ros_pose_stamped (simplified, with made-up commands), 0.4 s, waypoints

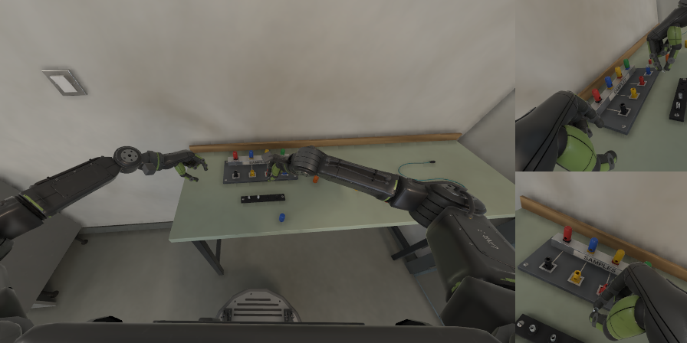R 516 -40 80, -3 32 -95, 100 9 0, 0, tips 15 36 124, 16 54 126, 7 44 67, -10 41 60, -21 40 54. L 520 220 93, 0 -45 -89, -77 57 -29, 22, tips 15 -21 124, 15 -73 125, 6 -44 74, -10 -40 66, -21 -39 60. Base. Camera 102 2 579, 66 0 -75, 1 -100 0
right_pose: {position: {x: 0.5157, y: -0.0402, z: 0.0802}, orientation: {x: -0.666, y: -0.728, z: -0.109, w: 0.118}}
right_gripper: {position: 0.0000}
right_thumb: {thumb_x: 0.0149, thumb_y: 0.0361, thumb_z: 0.1241}
right_index: {index_x: 0.0165, index_y: 0.0542, index_z: 0.1257}
right_middle: {middle_x: 0.0065, middle_y: 0.0435, middle_z: 0.0669}
right_ring: {ring_x: -0.0099, ring_y: 0.0407, ring_z: 0.0597}
right_little: {little_x: -0.0213, little_y: 0.0402, little_z: 0.0539}
left_pose: {position: {x: 0.5195, y: 0.2196, z: 0.0933}, orientation: {x: 0.412, y: -0.881, z: 0.211, w: 0.098}}
left_gripper: {position: 0.0223}
left_thumb: {thumb_x: 0.0149, thumb_y: -0.0209, thumb_z: 0.1240}
left_index: {index_x: 0.0150, index_y: -0.0728, index_z: 0.1250}
left_middle: {middle_x: 0.0064, middle_y: -0.0435, middle_z: 0.0742}
left_ring: {ring_x: -0.0101, ring_y: -0.0403, ring_z: 0.0659}
left_little: {little_x: -0.0211, little_y: -0.0387, little_z: 0.0599}
base: {forward: 0.0000, left: 0.0000, turn_left: 0.000}

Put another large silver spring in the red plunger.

right_pose: {position: {x: 0.5868, y: -0.0433, z: 0.0737}, orientation: {x: -0.629, y: -0.761, z: -0.105, w: 0.123}}
right_thumb: {thumb_x: 0.0161, thumb_y: 0.0416, thumb_z: 0.1228}
right_index: {index_x: 0.0174, index_y: 0.0483, index_z: 0.1240}
right_middle: {middle_x: 0.0065, middle_y: 0.0435, middle_z: 0.0667}
right_ring: {ring_x: -0.0100, ring_y: 0.0409, ring_z: 0.0595}
right_little: {little_x: -0.0205, little_y: 0.0397, little_z: 0.0545}
left_pose: {position: {x: 0.5199, y: 0.2196, z: 0.0934}, orientation: {x: 0.412, y: -0.881, z: 0.210, w: 0.098}}
left_thumb: {thumb_x: 0.0147, thumb_y: -0.0210, thumb_z: 0.1240}
left_index: {index_x: 0.0149, index_y: -0.0726, index_z: 0.1249}
left_middle: {middle_x: 0.0064, middle_y: -0.0436, middle_z: 0.0744}
left_ring: {ring_x: -0.0101, ring_y: -0.0406, ring_z: 0.0651}
left_little: {little_x: -0.0208, little_y: -0.0385, little_z: 0.0599}
